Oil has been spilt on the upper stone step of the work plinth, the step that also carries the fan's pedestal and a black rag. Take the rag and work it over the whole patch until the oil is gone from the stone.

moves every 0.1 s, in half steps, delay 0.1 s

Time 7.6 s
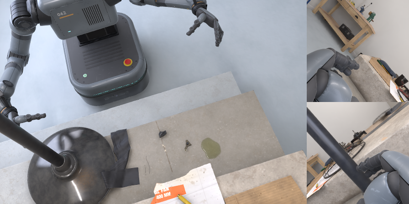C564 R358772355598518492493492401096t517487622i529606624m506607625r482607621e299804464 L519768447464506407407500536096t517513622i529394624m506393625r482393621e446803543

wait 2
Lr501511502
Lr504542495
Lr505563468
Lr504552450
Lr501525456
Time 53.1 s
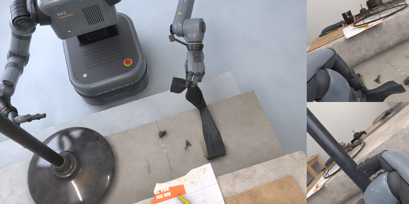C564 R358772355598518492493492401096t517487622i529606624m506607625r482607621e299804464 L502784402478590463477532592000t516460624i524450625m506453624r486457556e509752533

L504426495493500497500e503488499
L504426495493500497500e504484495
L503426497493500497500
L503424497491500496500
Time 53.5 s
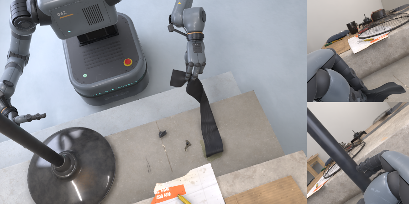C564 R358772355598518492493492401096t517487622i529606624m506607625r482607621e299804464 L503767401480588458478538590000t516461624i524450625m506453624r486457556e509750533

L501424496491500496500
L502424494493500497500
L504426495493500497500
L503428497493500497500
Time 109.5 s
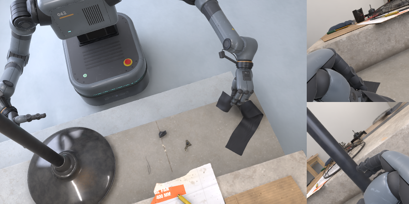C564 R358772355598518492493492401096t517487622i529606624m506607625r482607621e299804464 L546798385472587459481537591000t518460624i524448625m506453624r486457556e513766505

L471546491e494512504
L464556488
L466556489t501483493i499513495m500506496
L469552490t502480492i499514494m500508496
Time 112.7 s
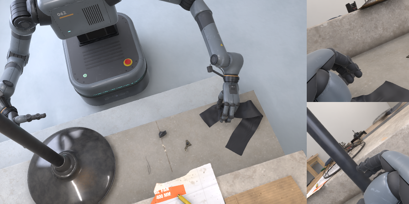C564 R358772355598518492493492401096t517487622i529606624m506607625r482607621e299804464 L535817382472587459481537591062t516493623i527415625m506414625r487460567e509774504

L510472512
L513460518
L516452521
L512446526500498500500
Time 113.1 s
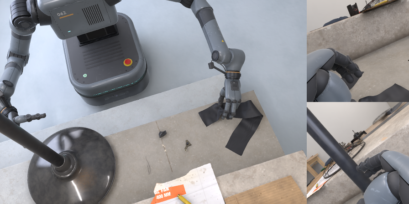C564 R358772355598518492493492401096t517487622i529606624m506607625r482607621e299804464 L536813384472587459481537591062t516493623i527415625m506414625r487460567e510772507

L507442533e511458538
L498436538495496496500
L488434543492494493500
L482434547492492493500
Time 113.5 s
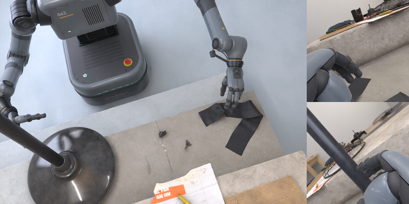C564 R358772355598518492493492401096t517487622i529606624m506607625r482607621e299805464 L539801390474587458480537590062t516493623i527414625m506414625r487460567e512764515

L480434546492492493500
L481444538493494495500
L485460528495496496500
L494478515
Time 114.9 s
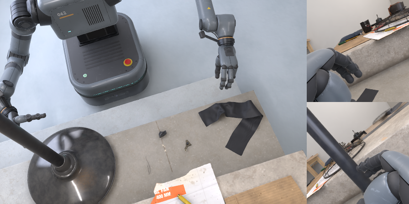C564 R358772355598518492493492401096t517487622i529606624m506607625r482607621e299804464 L534783402483585450476546586062t516493623i527414625m506414625r487460567e509755532

hold
hold
hold
hold
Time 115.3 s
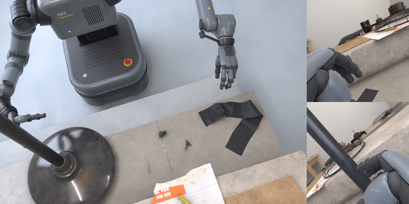C564 R358772355598518492493492401096t517487622i529606624m506607625r482607621e299804464 L534783402483585450476546586062t516493623i527414625m506414625r487460567e509755532

hold
hold
hold
hold
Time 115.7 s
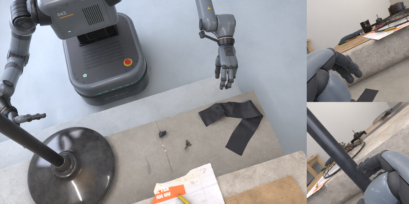C564 R358772355598518492493492401096t517487622i529606624m506607625r482607621e299804464 L534783402483585450476546586062t516493623i527414625m506414625r487460567e509755532

done
